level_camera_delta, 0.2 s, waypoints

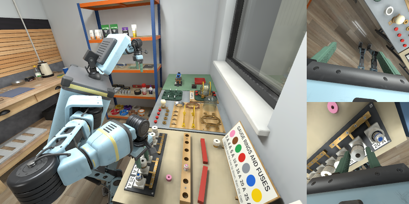R -79 534 430, 0 100 0, -61 0 -79, 42. L -137 304 1190, 0 100 0, 37 0 -93, 110. Base. Camera 1461, -3 47 88, 100 6 0

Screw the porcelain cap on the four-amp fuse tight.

R500500500500447500500 L500500500 B500500500
